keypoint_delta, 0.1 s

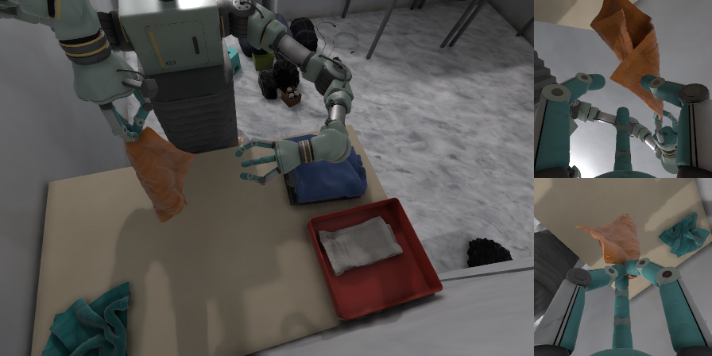R -238 426 306, 5 98 -19, -80 -7 -60, 0, tips 0 -5 143, 10 4 146, -7 2 147. L -31 618 343, -96 24 -11, 12 0 -99, 50, tips 0 33 147, 29 -17 147, -28 -16 146. Base. Camera 897, 4 90 44, 100 -5 0

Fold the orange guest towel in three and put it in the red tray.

R508483505522501516480496479t500519487i469484474m531484471 L501503500496494508499493499t500500500i499500500m500500500 B500500500
